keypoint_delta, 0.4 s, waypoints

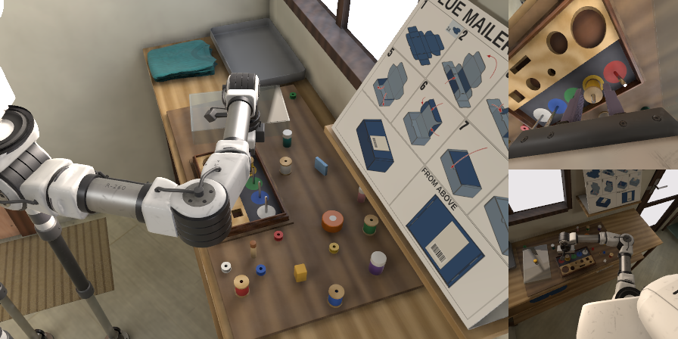R -40 821 843, 0 100 0, 4 0 100, 36. Base. Camera 877, -2 71 70, 100 3 0

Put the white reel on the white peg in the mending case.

R506481500500499490502499510 B500500500
